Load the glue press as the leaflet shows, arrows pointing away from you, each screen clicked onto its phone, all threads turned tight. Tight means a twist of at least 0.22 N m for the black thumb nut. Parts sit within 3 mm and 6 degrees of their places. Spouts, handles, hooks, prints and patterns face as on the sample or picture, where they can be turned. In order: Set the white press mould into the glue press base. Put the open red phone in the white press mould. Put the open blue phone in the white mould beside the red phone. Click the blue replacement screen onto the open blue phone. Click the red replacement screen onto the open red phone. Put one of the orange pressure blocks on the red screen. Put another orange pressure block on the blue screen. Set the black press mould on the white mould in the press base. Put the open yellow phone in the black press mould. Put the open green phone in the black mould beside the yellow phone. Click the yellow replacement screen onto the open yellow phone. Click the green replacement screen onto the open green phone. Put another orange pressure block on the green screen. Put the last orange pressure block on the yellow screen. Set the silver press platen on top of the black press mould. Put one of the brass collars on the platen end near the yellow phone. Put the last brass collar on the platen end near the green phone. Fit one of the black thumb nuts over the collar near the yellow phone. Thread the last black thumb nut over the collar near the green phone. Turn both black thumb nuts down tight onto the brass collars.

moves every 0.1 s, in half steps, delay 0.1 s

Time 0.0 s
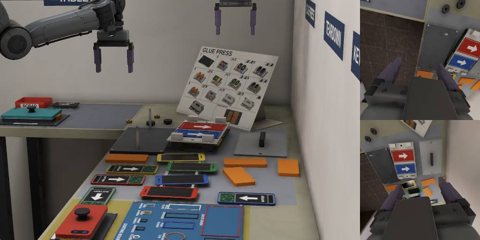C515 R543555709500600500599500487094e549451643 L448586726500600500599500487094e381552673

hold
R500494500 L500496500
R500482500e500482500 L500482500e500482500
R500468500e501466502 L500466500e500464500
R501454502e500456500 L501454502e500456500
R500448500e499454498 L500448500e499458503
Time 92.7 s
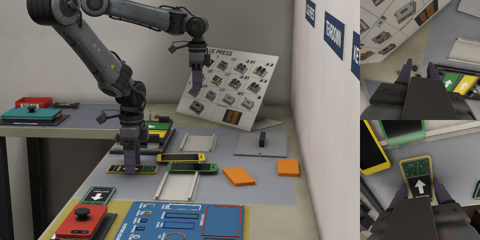C515 R466641647500600500488500401067e428524594 L515609767500600500486500401042e430531760

R499470503
R501448516e499484481
R502432535
R504432557 L500500500
R502440575
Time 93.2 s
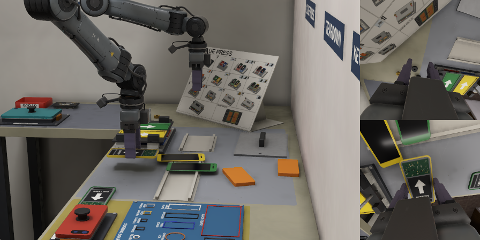C515 R466627654500600500488500401067e428521591 L515609766500600500486500401042e429531760

R506448588
R506456592
R506464595500502500500
R504468596
R504478596
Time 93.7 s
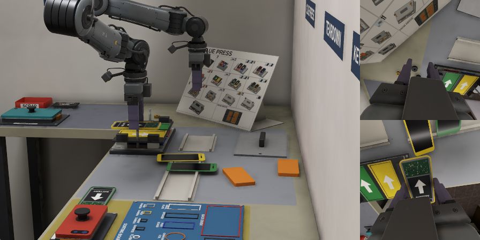C515 R468615680500600500487500401067e441532600 L515609767500600500486500401042e429531760

R503488599
R504512596
R503534584500502500500
R499552556
R499558527500500500500
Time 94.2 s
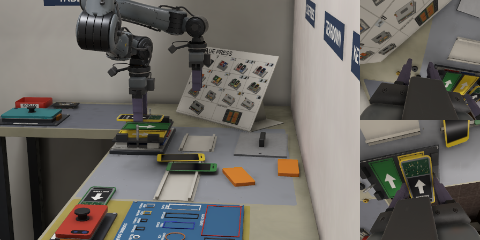C515 R469623704500600500487500401067e448542621 L515609767500600500486500401042e429531760

R500546507e481502522
R501526502e493500507
R502512499
hold
hold
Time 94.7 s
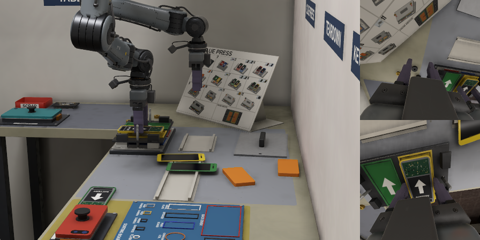C515 R469628704500600500487500401067e445542625 L515609767500600500486500401042e429531760

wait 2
R502504499
R503512498
R502514499
R500510500500500500510
R500506500500500500508
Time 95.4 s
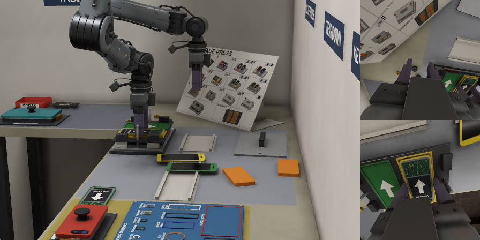C515 R469631704500600500487500401067e445542626 L515609767500600500486500401042e429531760

hold
hold
hold
hold
hold
hold
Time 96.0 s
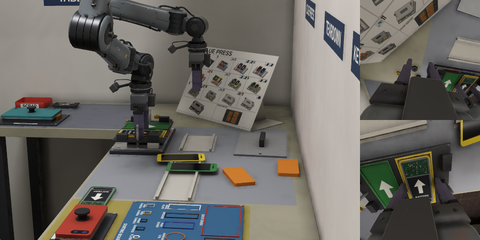C515 R470631704500600500487500401075e444542626 L515609767500600500486500401042e429531760

R500486500
R500468500
R501440497
R498418489500502500500
R494414466500506500500
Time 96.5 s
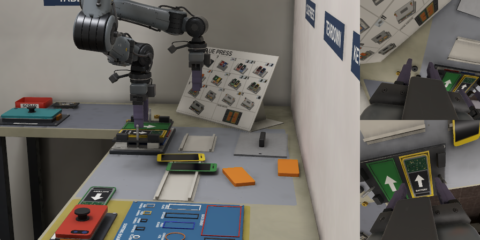C515 R469618703500600500486500401075e450542620 L515609767500600500486500401042e429531760

R488426438500512500500
R483458413498524501500
R480490401498536501500
R477510397500546500500
R480518398500550500503
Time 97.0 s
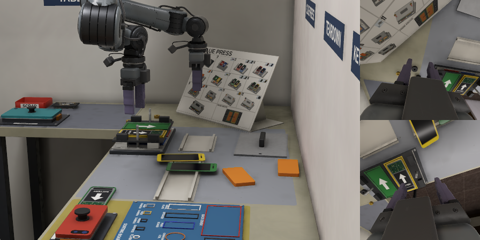C515 R465609680500600500460500408075e447533599 L516609766500600500486500401042e429531760

R480520398500550500500e370428449
R481522400499548498500e389422459
R483522396499548498500e407418466
R481522395500550500500e427420469
R480522393500552500500e450430471
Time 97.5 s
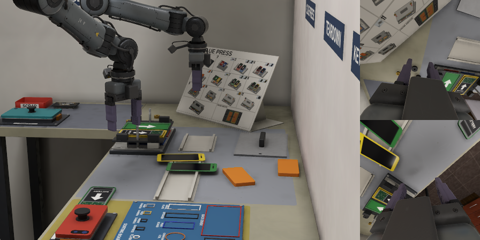C515 R459615652500600500422500437078e418512588 L515609767500600500486500401042e429531760

R481522395499552498500e468438471
R482522397499552498500
R482520397500550500500
R482520397500550500500
R482520397500550500500
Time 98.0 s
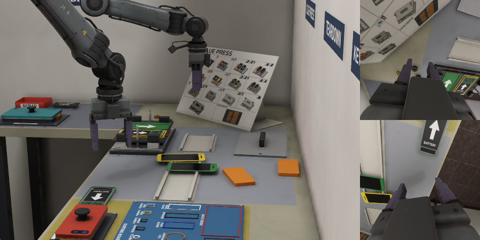C515 R453621623500600500402500481078e412497581 L515609766500600500486499401042e429531760

R482524397500548500500e502470482
R481526400500540500500e506480484
R482532408500528500500e504494492
R485540423500516500500e506510501
R493538454
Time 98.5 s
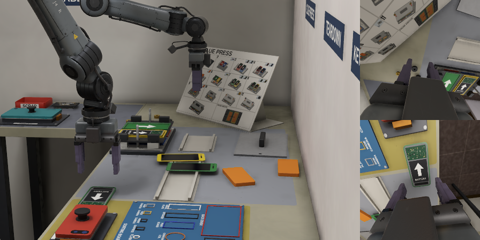C515 R448629597500600500401500513078e413493579 L515609766500600500486500401042e429531760

R498530482498502501500
R498516497
R500504500
hold
hold
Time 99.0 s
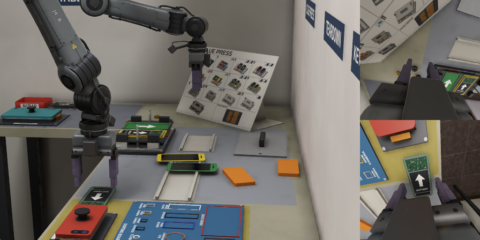C515 R447633595500600500401500514078e413496580 L515609767500600500486500401042e429531760

R500508500
R500518500
R500528500
R502534499502500499500
R500528500
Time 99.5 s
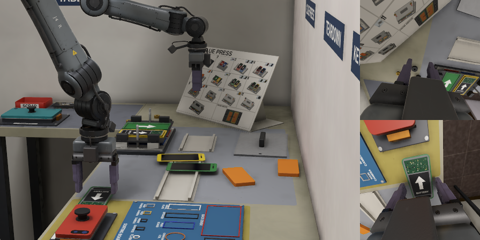C515 R448639595500600500401500514078e413501583 L515609767500600500486500401042e429531760

R499518498
hold
R500502500
R500500500500500500479
hold
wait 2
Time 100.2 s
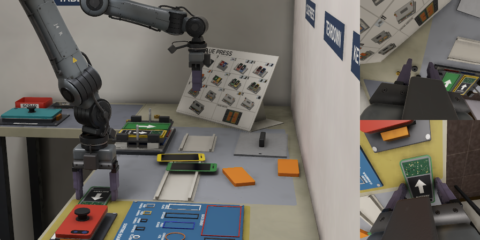C515 R448641595500600501401500514078e414504584 L515609767500600500486500401042e429531760

hold
hold
hold
hold
R500484500
R500468507
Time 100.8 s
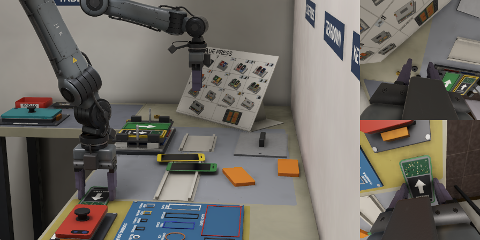C515 R448641595500600500401500514067e413502584 L515609767500600500486500401042e429531760

R504454536500496500500e493468483
R513446566500492500500e493470486
R517452587500484500500e492488498
R516462600500474500500e494506509
R518472606500464500500e498520516
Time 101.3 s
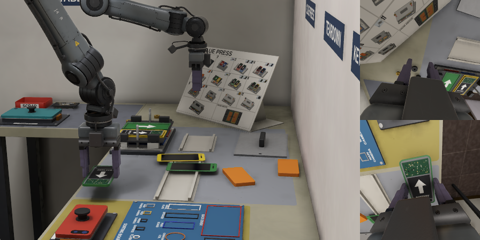C515 R450629610500600500400500504067e411498582 L515609766500600500486500401042e429531760

R520476607500458500500e503530519
R520478607500458500500e506536523
R519480608500456500500e508544526
R519484608502456499500e513550530
R520484607502456499500e522556533
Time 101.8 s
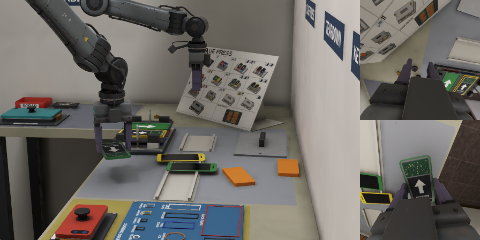C515 R456622640500600500406500465067e413509589 L515609767500600500486500401042e429531760

R519484608500456500500e533562536 L500500500
R519484608500456500500e547568538
R519484608500456500500e563572540
R519484608500456500500e580574545
R517486609500456500500e593572553
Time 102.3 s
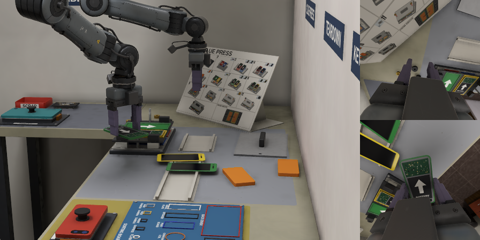C515 R462618670500600500429500430067e429528600 L515609767500600500486500401042e429531760

R516486607500456500500e599566559
R517486609500454500500
R519490608501454502500
R519494608501458502500
R515500610500462500500
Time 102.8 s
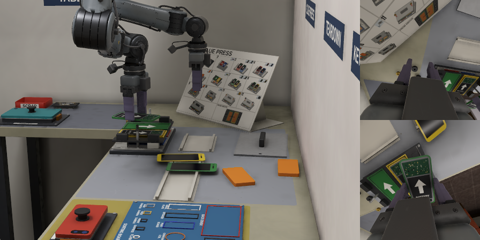C515 R467615700500600500465500406067e452542620 L515609767500600500486500401042e429531760

R519512608500470500500
R517524602501478502500
R512540579503488501500
R508552552502496499500
R504546524
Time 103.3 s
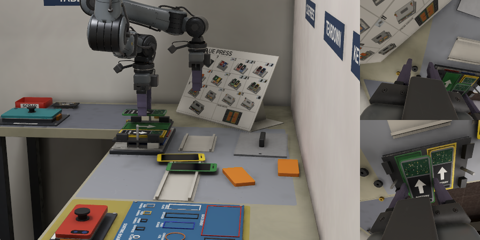C515 R472624726500600500487500401067e452544644 L515609767500600500486500401042e429531760

R502530506
R499514498
hold
hold
R502506499
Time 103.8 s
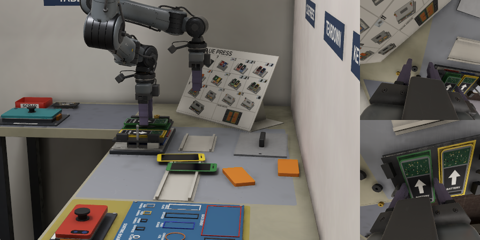C515 R472628727500600500486500401067e450544647 L515609767500600500486500401042e429531760

R503512501
R501514502
R500512500500500500510
R499506498500500500508
hold
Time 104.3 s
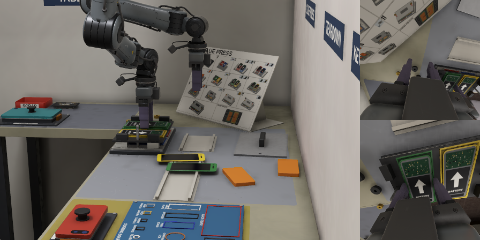C515 R472631727500600500486500401067e449544648 L515609767500600500486500401042e429531760

hold
hold
hold
hold
hold
R503488493
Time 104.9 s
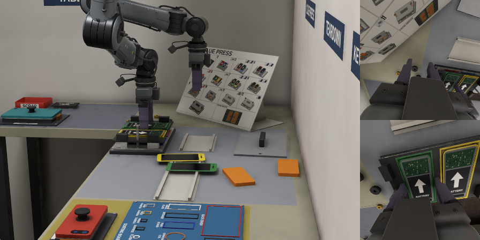C515 R472631727500600500486500401075e449544648 L515609767500600500486500401042e429531760

R509476484
R522472457500498500500
R536474431500496500500
R544482411498494501500
R546488407498492501500
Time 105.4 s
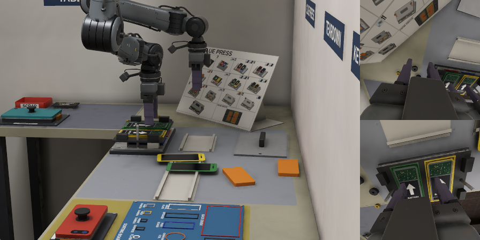C515 R480624710500600500490500400075e449544633 L515609767500600500486500401042e429531760

R545494405500492500500
R545500405500492500500
R545502405500492500500
R546504407500492500500
R547510404500494500500
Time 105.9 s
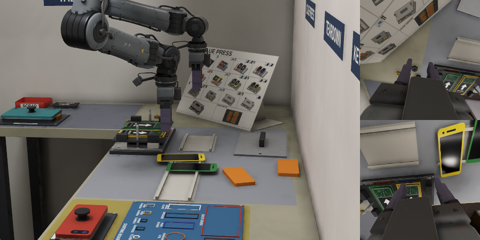C515 R492624686499600500497500400075e439540620 L515609767500600500486500401042e429531760

R544516408499494498500
R539526418499496498500e478492500
R535536433500498500500e491498508
R521534460500498500500e501504509
R507526486e505504504
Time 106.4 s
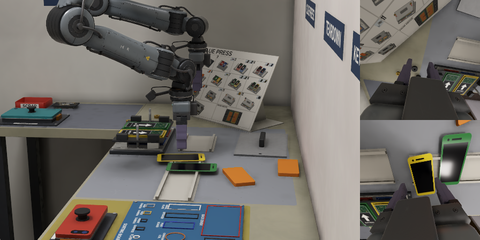C515 R501631667500600500501500400075e433538621 L516609767500600500486500401042e429531760

R501514497
R500504500
hold
hold
R502514499
R503526498
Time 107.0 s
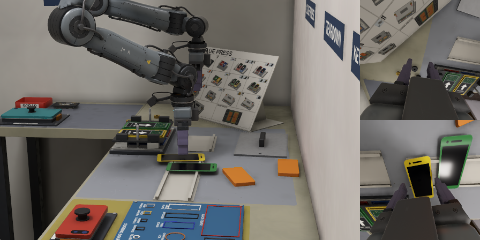C515 R501634666500600500501500400075e434538622 L515609767500600500486500401042e429531760

R503528501
R500522500
R500512500
R500504500
hold
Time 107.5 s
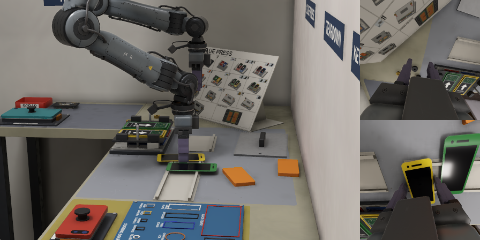C515 R502639666500600500501500400075e436539623 L515609767500600500486500401042e429531760

R500500500500502500482
hold
hold
hold
hold
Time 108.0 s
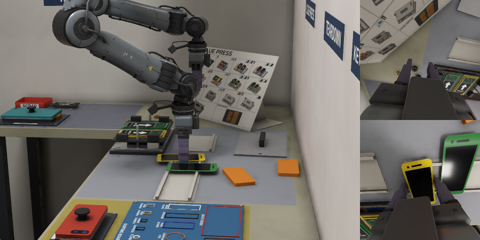C515 R502639666500600500500500400067e436539623 L515609767500600500486500401042e429531760

hold
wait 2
R500486500
R498470501
R491448508
R481430522
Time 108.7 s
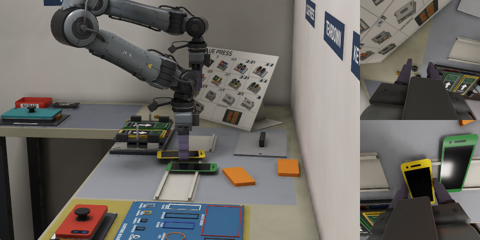C515 R501635666500600500500500400066e433538621 L515609767500600500486500401042e429531760

R466428542500504500500
R453438560500506500500
R444452571498508501500
R441466573500510500500
R437478575500510500500
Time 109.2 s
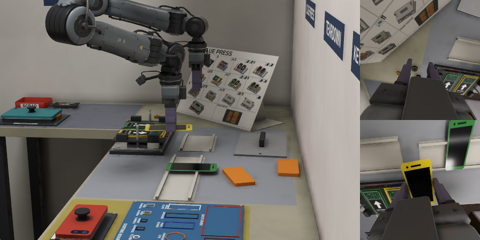C515 R490618681500600500495500400066e439537612 L515609767500600500486500401042e429531760

R432486579501508502500
R435502579501508502500
R439520574501508502500
R456538553
R472550530
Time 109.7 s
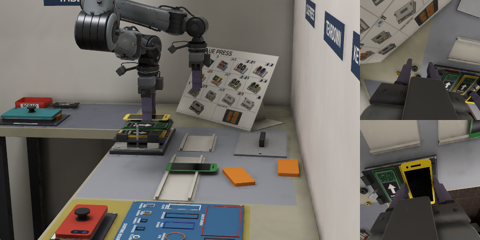C515 R473619702500600500487500401066e449542620 L515609767500600500486500401042e429531760

R487544513
R496526505
R500510500
hold
hold
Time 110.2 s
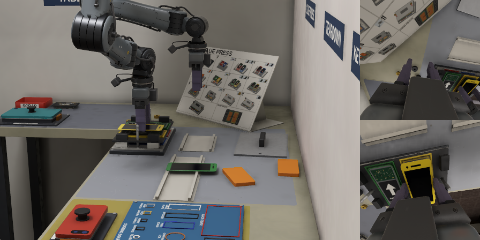C515 R471627704500600500487500401066e446542624 L515609767500600500486500401042e429531760

hold
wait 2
R503508501
R504516499
R503514501
R500512500500500500510
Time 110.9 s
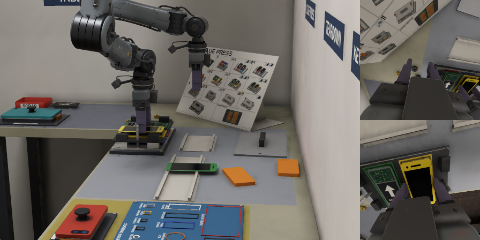C515 R471629704500600500487500401066e445542625 L515609767500600500486500401042e429531760

R500508500500500500508
hold
hold
hold
hold
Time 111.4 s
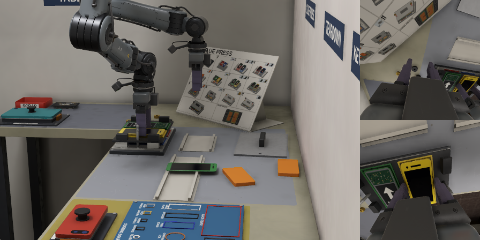C515 R471630704500600500487500401074e445542626 L515609767500600500486500401042e429531760

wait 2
R500494500
R500488500500500500470
hold
R500498500
hold
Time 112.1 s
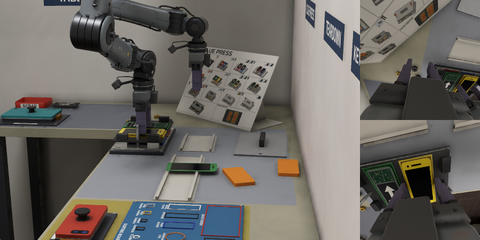C515 R471629704500600500487500401074e445542625 L515609767500600500486500401042e429531760

hold
hold
hold
R494502502
R487506502
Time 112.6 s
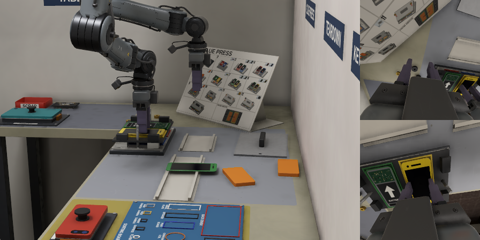C515 R470629704500600500487500401044e445542625 L515609767500600500486500401042e429531760

R488512501
R496516501
R497522499
R497526499
R497528499
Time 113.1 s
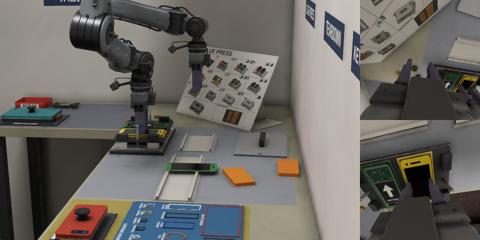C515 R470630704500600500487500401044e445542626 L515609766500600500486499401042e429531760

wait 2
R497512499e503502498
R497492499
R501454494
R509420484
R529432457
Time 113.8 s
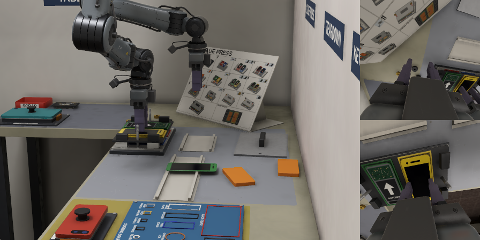C515 R470623704500600500487500401044e449542620 L515609767500600500486500401042e429531760

R544458430500498500533
R553490414
R557516412
R557526412500498500500
R558528411
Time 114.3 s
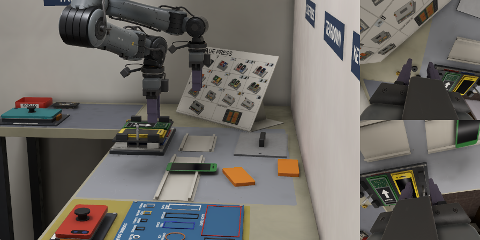C515 R483618683500600500488500401046e435536611 L515609767500600500486500401042e429531760

R560528410499498498500
R560528407
R560528407
R557530409499498498500
R553532417
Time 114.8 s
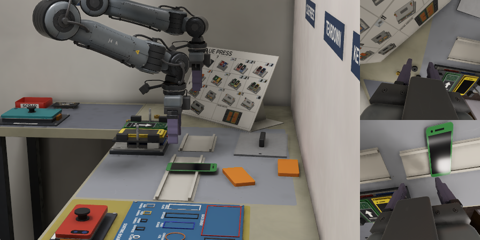C515 R498626658500600500490500401077e424535622 L515609767500600500486500401042e429531760

R547532426
R531528453
R514522478
R504512492
R501504497
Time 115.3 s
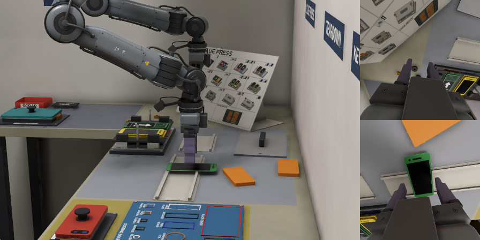C515 R507633645500600500491500400077e428537626 L515609767500600500486500401042e429531760

hold
hold
R502512499
R502524496
R502528496
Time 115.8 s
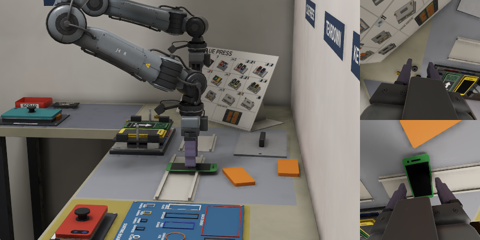C515 R507637644500600500491500400077e430538625 L515609767500600500486500401042e429531760

R502524499
R500514500
hold
hold
R500500500500500500479
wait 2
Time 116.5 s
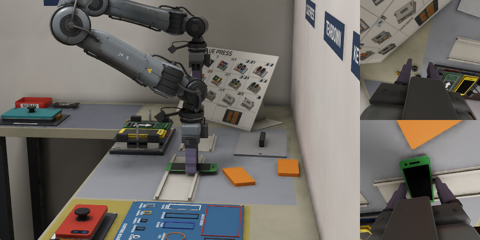C515 R507639644500600500491500400077e431538625 L515609767500600500486500401042e429531760

hold
hold
hold
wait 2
R500486500
R499470506
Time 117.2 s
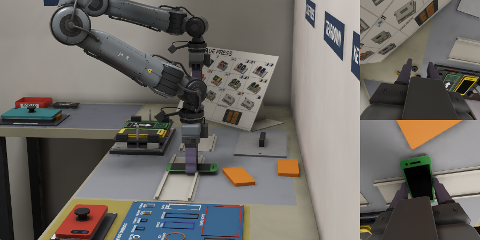C515 R507639644500600500491500400066e431538625 L515609767500600500486500401042e429531760

R490450521
R482436541
R473440561
R468452579499502503500
R463466589
